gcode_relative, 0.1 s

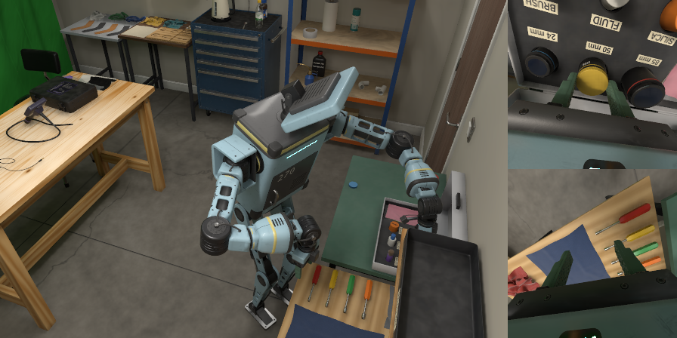R 392 -245 979, 1 0 -100, -22 98 0, 70. L 590 255 897, 8 4 -100, -47 88 0, 50. Base. Camera 959 -985 2192, -58 51 -63, 66 75 0

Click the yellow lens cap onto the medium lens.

T2 G91 G1 X-0.3 Y0.3 Z-2.2 A0.0 B0.0 C0.0 S41.5
